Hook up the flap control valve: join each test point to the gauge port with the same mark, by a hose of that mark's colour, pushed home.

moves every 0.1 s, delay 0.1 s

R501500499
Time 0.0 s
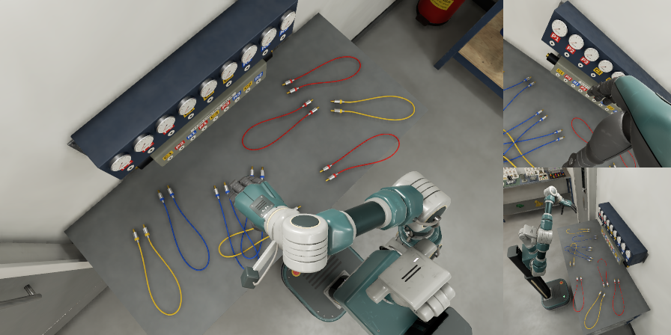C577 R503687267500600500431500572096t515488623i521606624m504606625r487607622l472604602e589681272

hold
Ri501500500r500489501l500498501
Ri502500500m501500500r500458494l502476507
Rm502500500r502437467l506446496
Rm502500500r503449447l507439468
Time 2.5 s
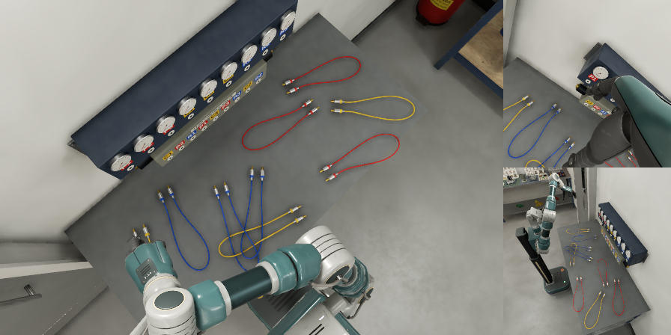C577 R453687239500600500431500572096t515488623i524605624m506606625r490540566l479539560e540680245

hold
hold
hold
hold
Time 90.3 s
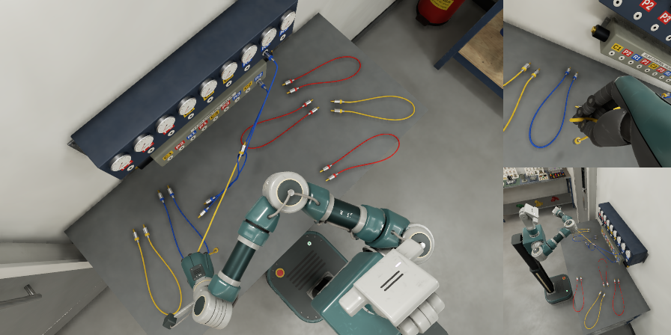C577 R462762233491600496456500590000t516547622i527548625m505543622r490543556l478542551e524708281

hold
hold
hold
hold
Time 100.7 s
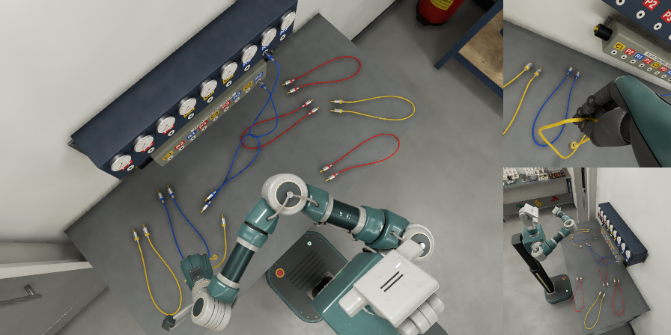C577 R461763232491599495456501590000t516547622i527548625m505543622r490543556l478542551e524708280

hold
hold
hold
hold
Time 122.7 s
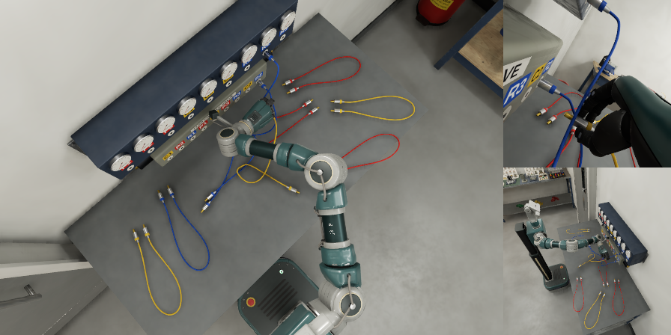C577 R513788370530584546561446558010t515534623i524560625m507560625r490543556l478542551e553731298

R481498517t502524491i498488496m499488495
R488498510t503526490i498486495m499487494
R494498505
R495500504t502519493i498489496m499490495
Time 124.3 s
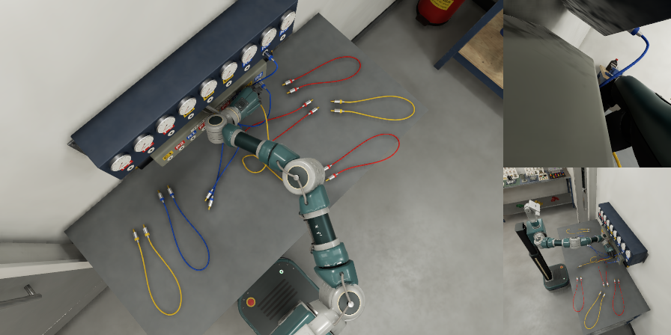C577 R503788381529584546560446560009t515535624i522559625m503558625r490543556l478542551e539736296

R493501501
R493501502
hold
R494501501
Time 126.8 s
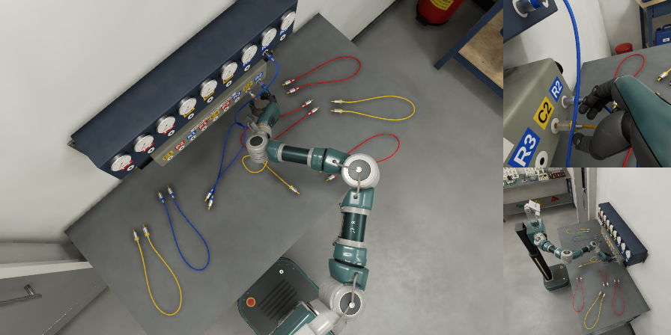C577 R508789376454552572583498555026t515526624i524567625m507567625r490540566l478539560e579738299

R503501499496502534500
R503502499495503534500
R502502499494503534500
R501502498493503534500e518507494
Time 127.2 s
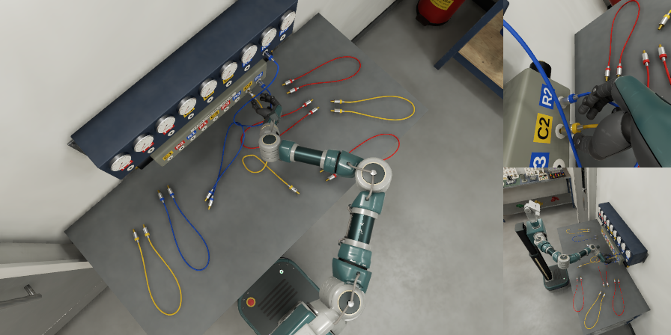C577 R509789376437530572576540551026t515526624i524567625m507567625r490540566l478539560e589742297

R501502498492502533500
R501502499492502532500
R501502499493502528500
R500501499494502522500
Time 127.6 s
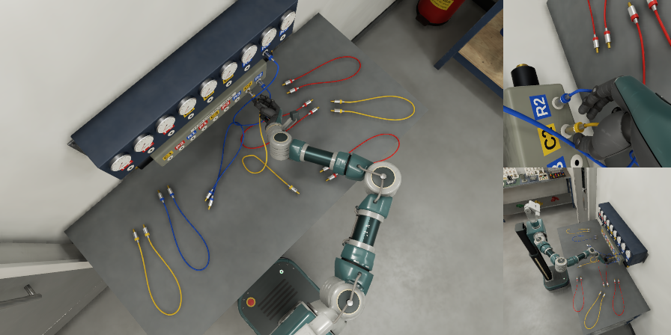C577 R509789376431508572552575542026t515526624i524567625m507567625r490540566l478539560e596746294

R500500498497501513500
hold
hold
hold
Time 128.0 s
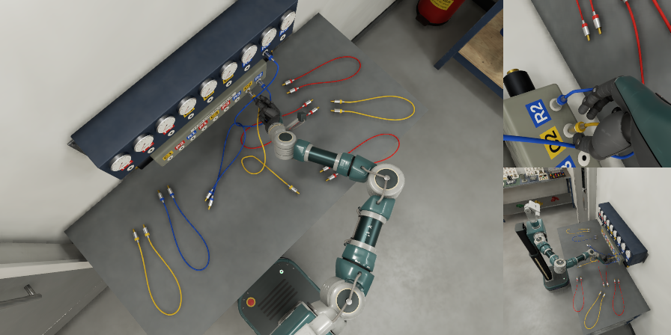C577 R509789376431499572539584538026t515526624i524567625m507567625r490540566l478539560e599747293

hold
R499500499
R497501499499500500500
hold
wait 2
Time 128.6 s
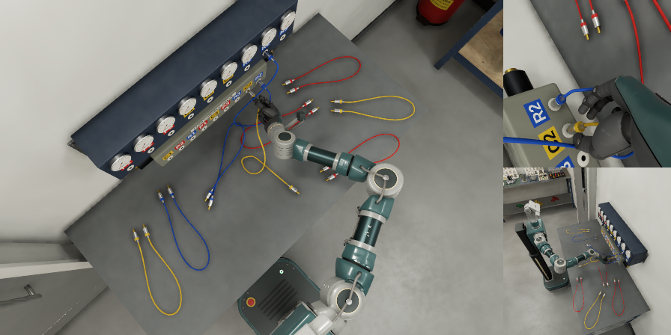C577 R508789377431500572539584537026t515526624i524567625m507567625r490540566l478539560e598747293

Rr499501500
R500499498
hold
Rl501500500
R500499498
Rr501500500
hold
Rr501499500
Rt501508500i497493500m497492500
Rt501513500i497491500m497489501
Ri498491500m498489500
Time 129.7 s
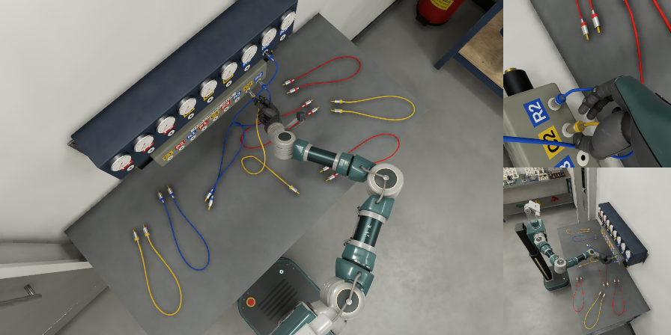C577 R508789376431500572540584537023t515527625i523566625m506566625r490540566l479539560e598747293

Ri499492500
Ri500495500m500497499
hold
Rm500498500
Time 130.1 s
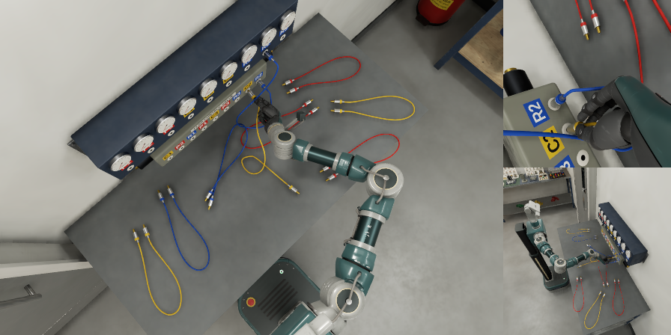C577 R508789376431500572540584537002t516538625i521555626m504555625r491540566l479539560e598747293

Rm500497500
Rm501497499
Rt500501500m501497499
Rt500502499m501497498
Rt499503499m500498498
R500498498t499504499
Rm499499498
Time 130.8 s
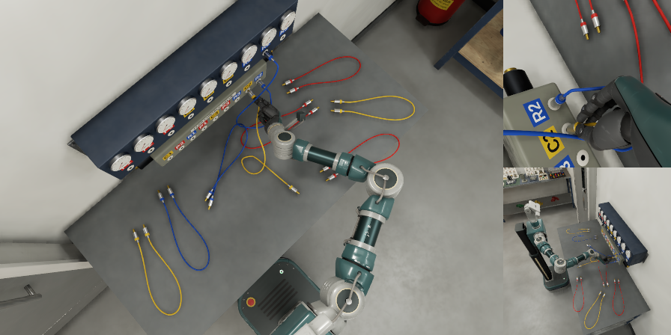C577 R508789376431500572540584537000t516539624i521554625m504554625r491540566l479539560e598747293

R500498499t498504499
R499498501m499498499
R498497503
R496497504
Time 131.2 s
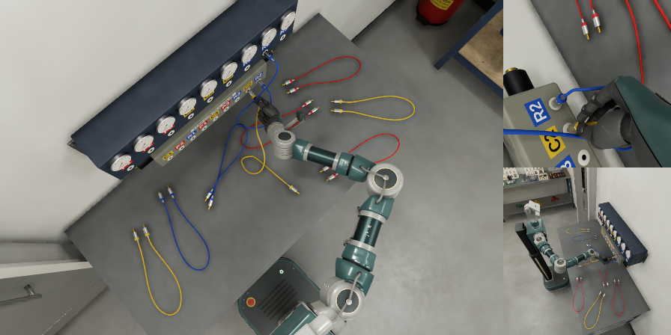C577 R508789377431500572540584537000t515540624i521554625m503555624r491540566l479539560e598747293

R494497504
R492497504
R491496505t499498500m502500502
R490496506t498497500m503500503
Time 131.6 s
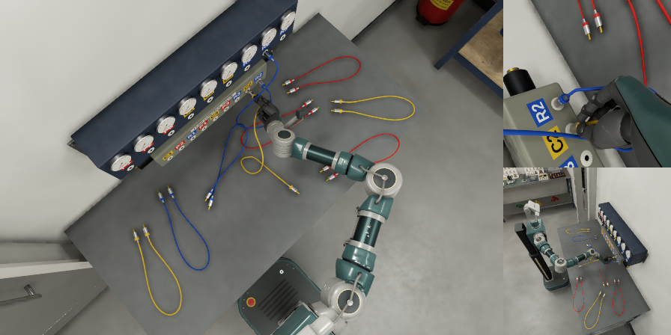C577 R508789378431501573540584537000t515540624i521554625m503554623r491540566l479539560e597747294

R488496507m503499503
R486496509
R484494510t496506499m501503504
R483493510t496511498m499506505e485494505
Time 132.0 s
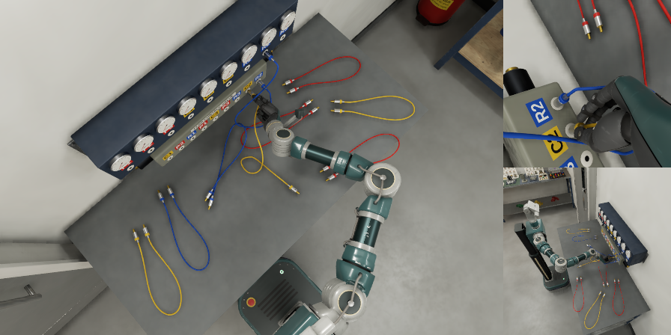C577 R507789378431502573540584536003t516534625i521554625m506550622r491540566l479539560e595747295

R483493511e487496505
Re488496504
R487496509
R493498505t497504498m499505504
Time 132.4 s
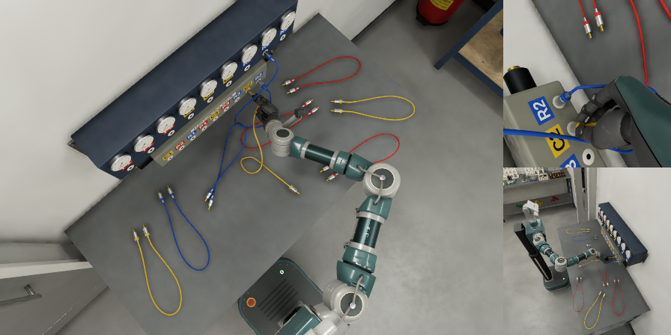C577 R507788379431501573540584537000t515538625i521555626m505552623r491540566l479539560e594746295

R499498499t497504497m498506505
R501499497t497505496i500499499m498507505
R500500496t497506496
R499500497t499507498m499508506
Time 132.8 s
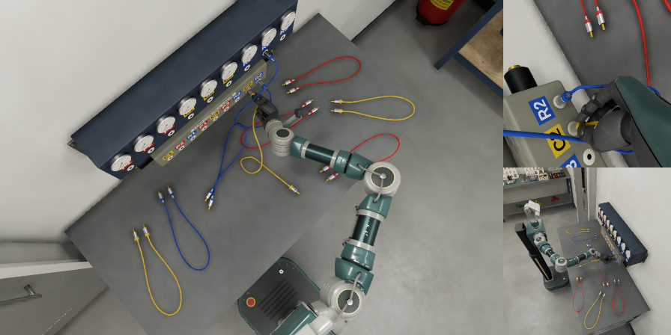C577 R507788379431500572539584538000t513539623i521554625m504553623r491540566l479539560e596746295

Rt500507499m500509505
hold
hold
Rt500499501i500500501m500501501
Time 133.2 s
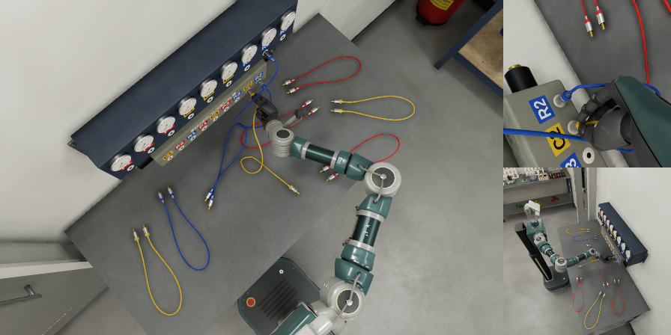C577 R507788378431500572539584538000t513541624i521555625m504554625r491540566l479539560e596747294

Rt503494501i502504501m502504501
Rt503487501i503510500m503512501r499500500
Rt503485500i502511500m503517501
Rt501490500m502514500r499501500
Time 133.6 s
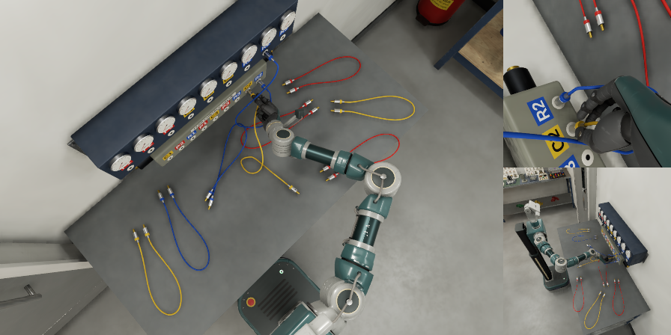C577 R507789378431500572539584537013t515532625i523561625m506561625r490540566l479539560e596747294

Rt500497500m500504500
Rt499501500m499498500
Rm499496500
R504497496
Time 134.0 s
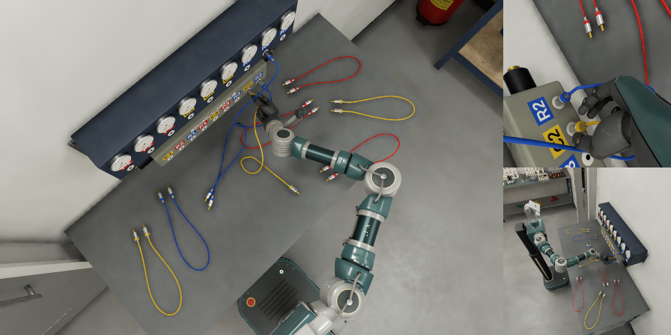C577 R507789378431500572540584537026t515526625i524566626m506568625r490540566l479539560e596746294

R511495492
R521488485r501500500
R528481478
R528473472
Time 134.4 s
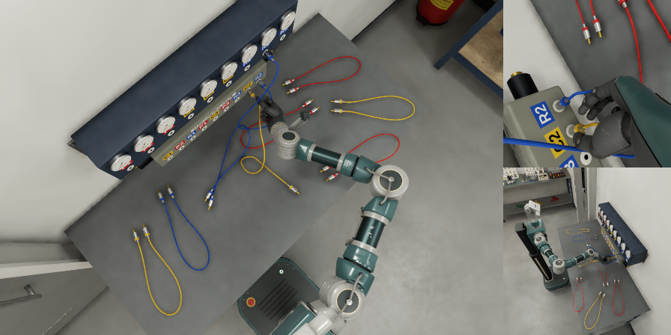C577 R512786375431500572540584537024t515527625i524566626m506566625r490541566l479539560e601746292

R523470471
R514473474
R508478480
R503487488
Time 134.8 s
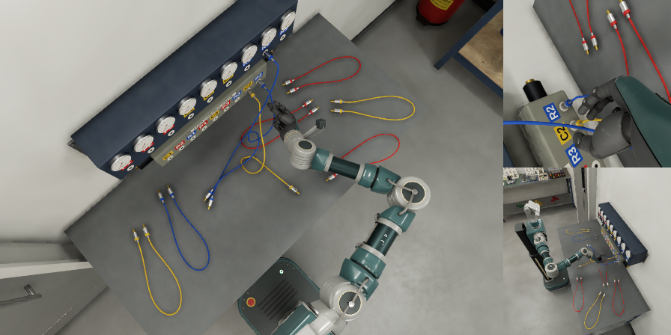C577 R521775364431500573540584537024t515527625i524566626m506566625r491541566l479539560e614747284

hold
hold
R500499499
hold
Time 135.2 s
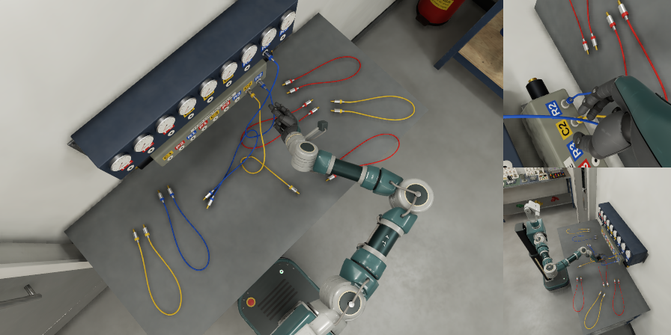C577 R522773363431500573540584537024t515527625i524566626m506566625r491541566l479539560e616747283

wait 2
R500497498e501496500
R500492498e501492500
R500486498e500486500
R500481498e500481500
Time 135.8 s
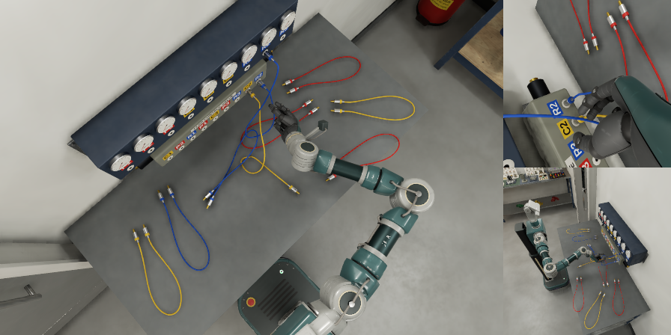C577 R522772363431500572540584537024t515527625i524566626m506566625r491541566l479539560e616745283

R500474499e500475500
R500470499e501474500
R500468498e501474500
R500471498e501475500
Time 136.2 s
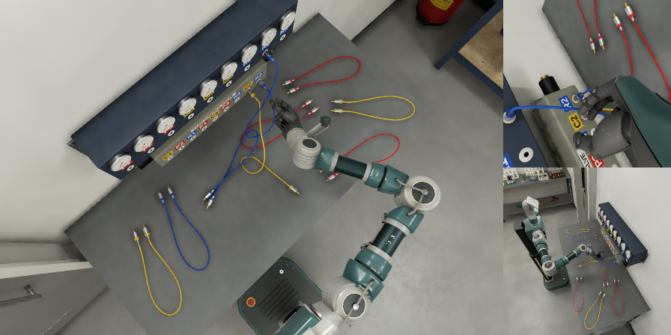C577 R522762363431500572539584537024t515527625i524566626m506566625r491541566l479539560e616736283

R499473498e500475500
R499475499e500476500
R500475498e500477500
R500476498e501477499
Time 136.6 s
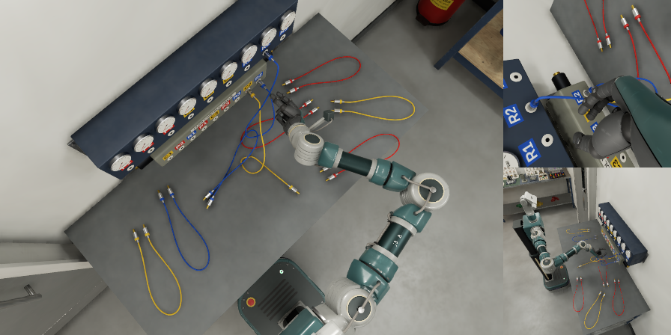C577 R522751363431500573540584537024t515527625i524566626m506566625r491541566l479539560e616726283

R500476498e501477499
R500476498e500477500
R500477498e501477500
R500476498e501476500
